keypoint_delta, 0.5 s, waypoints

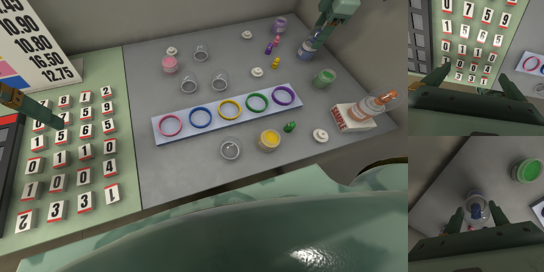R 368 322 493, 0 100 0, -21 0 -98, 57. L -315 229 108, 0 100 1, 96 -1 29, 110. Base. Camera 1193, 0 92 40, 100 0 0

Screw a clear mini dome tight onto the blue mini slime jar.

R493485494492499493507499508 L500500502501501499501500499 B500500500
